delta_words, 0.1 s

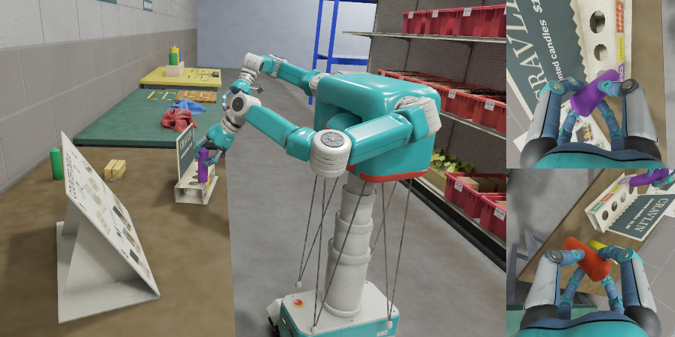R -67 303 1444, -35 81 -47, -91 -42 -3, 29, tips 0 -21 122, 23 0 122, 0 22 123, -20 0 122. L -132 383 1108, -57 80 16, 74 42 53, 30, tips 0 23 122, 21 0 122, 0 -21 121, -22 0 122. Base. Camera 523, 2 35 94, 100 -5 0

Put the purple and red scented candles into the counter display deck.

R right 0 close 15t499512495i481502492m495477488r524502486 L left 4 near 1 tipaway 0 close 15t500486494i483502492m497517492r521502488 B500500500
